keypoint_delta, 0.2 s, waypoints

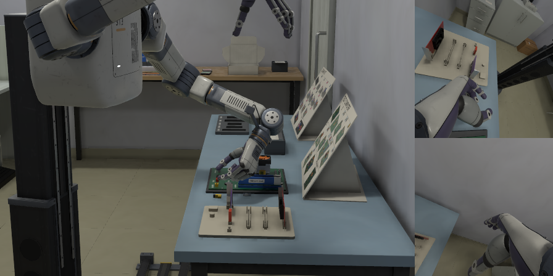R 122 94 1453, 0 100 0, 96 0 -29, 96, tips 15 -12 123, 21 106 124, 4 106 125, -13 107 122, -28 104 102. L 39 540 1864, -83 52 17, -12 -48 87, 13, tips 15 -27 124, 16 -66 125, 6 -44 74, -10 -40 66, -21 -39 59. Base. Camera 1431, 0 23 97, 100 0 0

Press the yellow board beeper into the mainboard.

R500500500 L497491514521535498519525484t500500500i500500500m500500500r500500500l500500499 B500500500
